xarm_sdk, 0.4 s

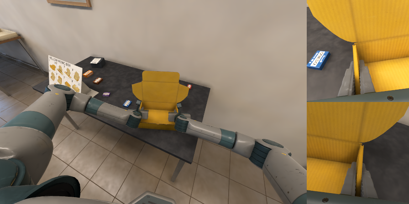R 708 4 33, 80 14 -59, 18 -98 2, 9. L 665 256 37, 80 15 -58, 17 -98 -1, 9. Base. Head 15 46. Camera 127 21 709, 67 18 -72, 26 -97 0
right.set_servo_cartesian([708.1, 4.1, 33.5, 178.4, -54.1, 11.7])
right.set_gripper_position(58)
left.set_servo_cartesian([665.3, 255.6, 37.4, -179.2, -54.6, 9.3])
left.set_gripper_position(59)
base.move(0.0, 0.0, 0.0)
head.move(15.0, 46.0)

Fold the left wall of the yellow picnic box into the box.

right.set_servo_cartesian([710.2, 0.3, 17.8, 167.7, -54.7, 20.5])
right.set_gripper_position(27)
left.set_servo_cartesian([664.8, 259.4, 17.3, -168.3, -54.9, 0.8])
left.set_gripper_position(0)
base.move(-0.1, 0.0, 0.0)
head.move(14.9, 46.0)
